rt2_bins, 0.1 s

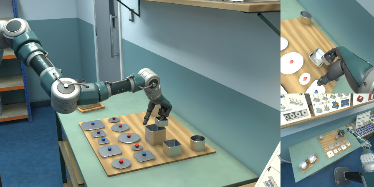R 99 -692 951, 1 20 -98, 68 -72 -14, 78, tips 15 -12 123, 20 99 125, 4 63 122, -9 38 59, -21 38 55. Base. Camera -1221 -682 1510, 95 4 -32, 3 -100 -2

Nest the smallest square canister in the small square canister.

0 112 121 126 128 129 129 45 128 128 128 128 128 128 128 128 128 128 128 128 128 128 128 128 128 128
